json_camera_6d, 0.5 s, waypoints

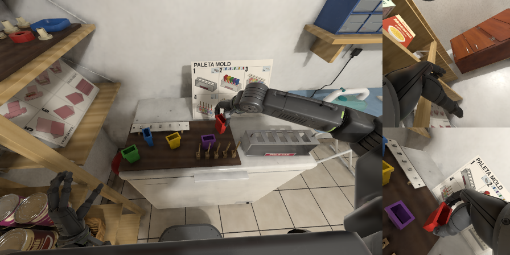R 131 -38 590, 0 63 77, -40 -71 58, 54, tips 13 5 105, 20 72 106, 6 72 105, -8 33 51, -18 33 45. L -280 144 365, 10 -80 59, 30 59 75, 81, tips 13 10 103, 18 -89 104, 3 -90 105, -11 -90 102, -24 -88 86. Base. Head -3 50. Camera 588, 0 -64 -77
{"right": {"position": [0.131, -0.038, 0.590], "rotation": [-0.917, 0.308, -0.254, -0.399, -0.710, 0.580], "gripper": 0.054, "thumb": [0.013, 0.005, 0.105], "index": [0.020, 0.072, 0.106], "middle": [0.006, 0.072, 0.105], "ring": [-0.008, 0.033, 0.051], "little": [-0.018, 0.033, 0.045]}, "left": {"position": [-0.280, 0.144, 0.365], "rotation": [0.949, -0.099, -0.300, 0.299, 0.589, 0.751], "gripper": 0.081, "thumb": [0.013, 0.010, 0.103], "index": [0.018, -0.089, 0.104], "middle": [0.003, -0.090, 0.105], "ring": [-0.011, -0.090, 0.102], "little": [-0.024, -0.088, 0.086]}, "base": [0.000, 0.000, 0.000], "head": [-0.050, 0.880]}

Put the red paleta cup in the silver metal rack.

{"right": {"position": [0.249, -0.048, 0.532], "rotation": [-0.994, 0.082, -0.076, -0.112, -0.767, 0.632], "gripper": 0.039, "thumb": [0.014, 0.022, 0.104], "index": [0.019, 0.063, 0.105], "middle": [0.005, 0.064, 0.104], "ring": [-0.008, 0.034, 0.048], "little": [-0.018, 0.034, 0.043]}, "left": {"position": [-0.280, 0.144, 0.365], "rotation": [0.949, -0.099, -0.299, 0.299, 0.589, 0.751], "gripper": 0.081, "thumb": [0.013, 0.010, 0.103], "index": [0.018, -0.089, 0.104], "middle": [0.003, -0.090, 0.105], "ring": [-0.011, -0.090, 0.102], "little": [-0.024, -0.088, 0.086]}, "base": [0.000, 0.000, 0.000], "head": [-0.047, 0.880]}
